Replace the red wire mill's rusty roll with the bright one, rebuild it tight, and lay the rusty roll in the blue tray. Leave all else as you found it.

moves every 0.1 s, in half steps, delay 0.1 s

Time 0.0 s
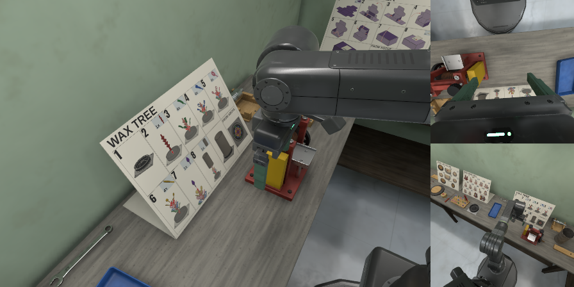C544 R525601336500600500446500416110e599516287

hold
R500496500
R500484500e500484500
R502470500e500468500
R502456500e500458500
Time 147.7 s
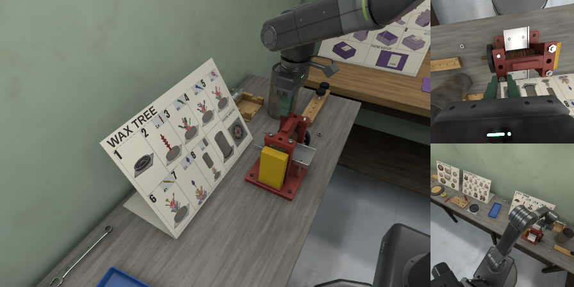C544 R544610393500600500426500433020e575498324

R500498498500618500500
R500498498500618500500
R500498498500618500500
R502498498500618500500
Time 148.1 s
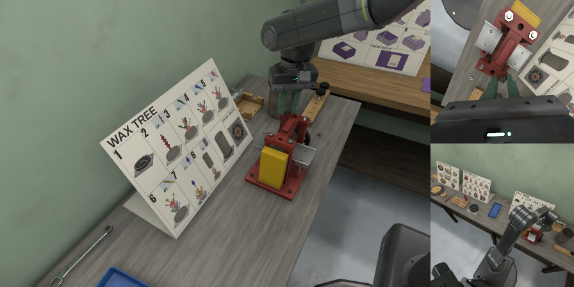C544 R544610393500600500401500513020e575498324

R502498498502616500500
R502498498502616500500
R500498498500618500500
R500500498500618500500
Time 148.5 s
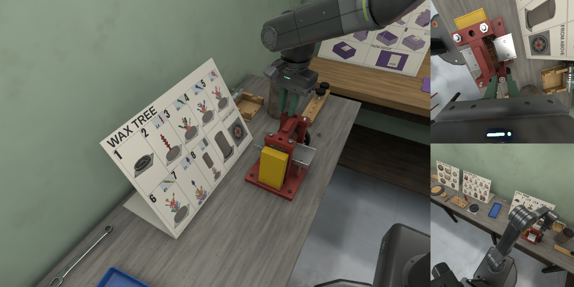C544 R544610393500600500446500584020e575498324

R500500498500618500500
R502498496500610500500
R502498498502570500500
hold
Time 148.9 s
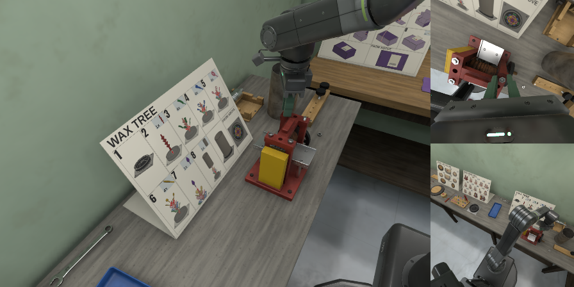C544 R544610393500600500516500599020e575498324

hold
R500498498500500502500
hold
R502498498500500500500
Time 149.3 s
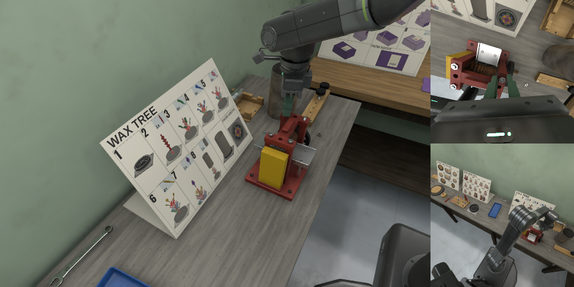C544 R544610393500600500518500598020e576498324

R502498498500500500486
hold
hold
hold
R502500498500492500500
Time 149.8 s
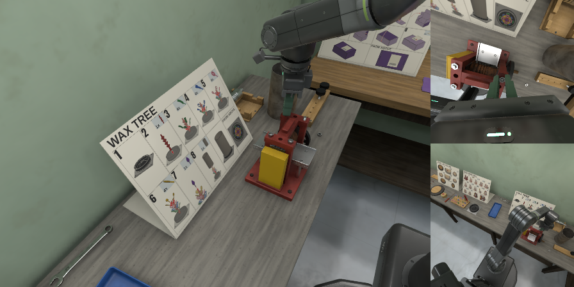C544 R544610393500600500518500598012e576498324

R502500498500450500500
R502498498500408500500
R502498498500388500500
R500498498500382500500
